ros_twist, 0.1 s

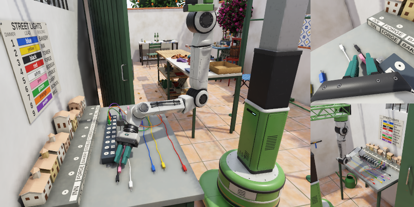R 747 255 37, 37 73 -57, 90 -44 0, 24. Base. Camera 681 929 562, -12 -92 -38, -99 14 -3

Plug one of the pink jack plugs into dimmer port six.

twist: {linear: {x: 0.003, y: 0.026, z: -0.038}, angular: {x: 0.00, y: 0.00, z: 0.00}}
gripper: {position: 0.024}
cmd_vel: {linear: {x: 0.000, y: 0.000}, angular: {z: 0.00}}
